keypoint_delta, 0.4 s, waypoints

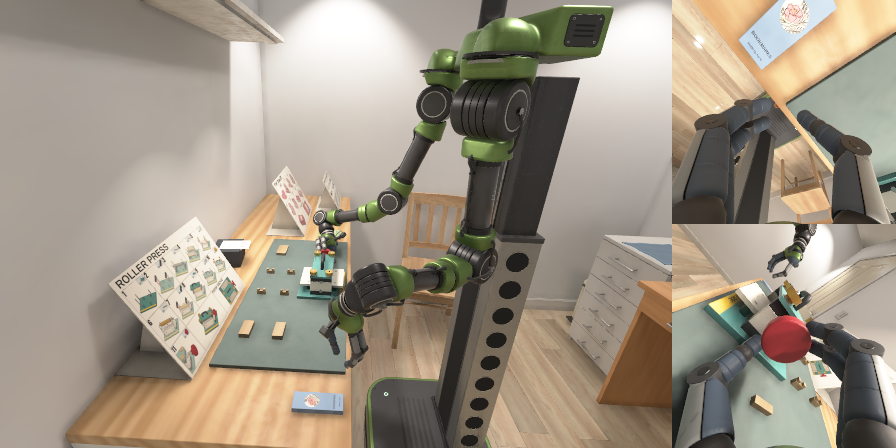R -19 586 1141, -7 -1 -100, -49 -87 4, 44, tips 0 -30 144, 12 31 146, -12 32 146. L 38 578 610, 0 100 0, -73 0 68, 29, tips 0 23 146, 12 -22 147, -12 -22 147. Base. Camera 1510, 1 37 93, 100 -3 0

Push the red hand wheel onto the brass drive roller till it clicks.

R499500486494487500508512499t500525492i500476493m500476493 L500500500500500500500500500i500501500m500500500 B500500500
